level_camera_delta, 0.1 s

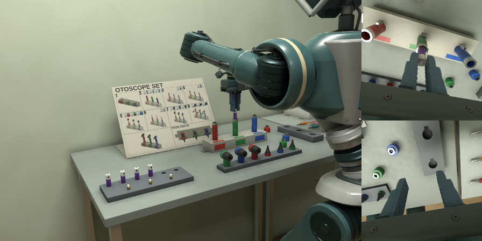R 504 292 1339, 0 100 0, 89 0 45, 46. L 208 291 1314, -1 100 1, 87 0 49, 13. Base. Camera 1248, -1 24 97, 100 5 0

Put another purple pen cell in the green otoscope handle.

R500500500 L500503500500500500496 B500500500
